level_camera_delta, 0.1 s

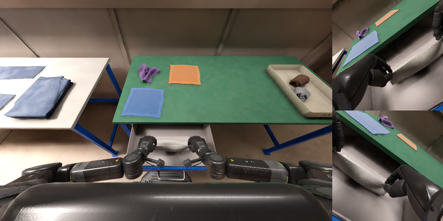R 135 639 193, -14 98 13, -10 -14 99, 0, tips 16 44 122, 16 59 126, 3 56 125, -12 50 121, -27 52 109. L -72 638 194, 14 98 13, -11 15 -98, 0, tips 18 -44 122, 24 -58 126, 4 -53 124, -12 -50 122, -28 -53 109. Base. Head 0 54. Camera 1413, 0 82 57, 100 0 0

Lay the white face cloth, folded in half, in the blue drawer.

R500505497497500500500t503527485i503479491m501491495r500500500l500501500 L500506497497500500501t501474486i496519492m501506497r500500500l500500500 B500500500
